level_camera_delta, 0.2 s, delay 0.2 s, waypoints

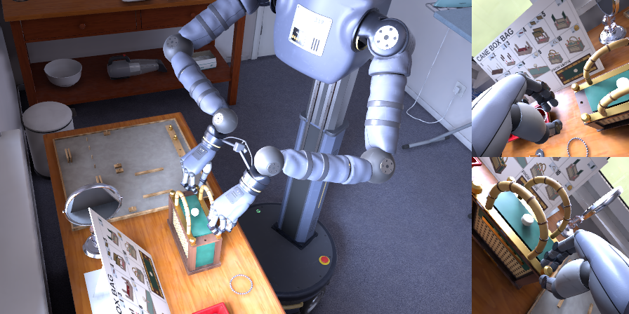R -22 1055 1035, -1 100 0, -75 -1 -66, 11, tips 15 32 124, 25 58 126, 6 58 125, -10 43 56, -21 42 51. L 57 985 834, 0 100 0, 84 0 55, 21, tips 15 -29 124, 24 -65 125, 6 -64 125, -10 -41 66, -22 -39 59. Base. Camera 1202, 6 67 74, 100 -9 0

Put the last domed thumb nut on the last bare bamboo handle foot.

R500500500500454499508t500496500i500506500m500504500r500499501l500499500 L442526503500460499500i500500500m500500500r500501500l500500501 B500500501
